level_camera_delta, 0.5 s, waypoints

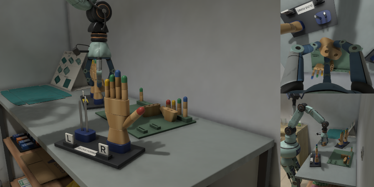R -157 166 923, -5 100 -6, -15 5 99, 41, tips 0 -27 145, 25 13 146, -26 14 146. Base. Camera 372, -1 22 97, 100 3 0

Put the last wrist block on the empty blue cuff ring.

R469500443500432508485t500503499i488497496m513497496 B500500500
